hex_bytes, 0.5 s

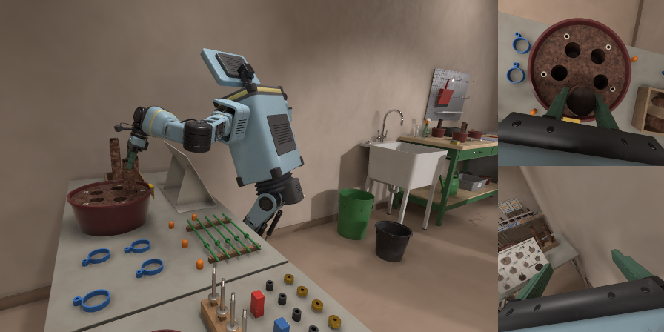R 41 87 1992, -94 35 -7, -7 0 100, 110. L -483 301 1086, -32 93 -18, -49 -1 87, 45. Base. Camera 1301, 1 25 97, 100 -4 0

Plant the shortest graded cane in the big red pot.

80080080080080080000076E7F698F800800800ADF800800800
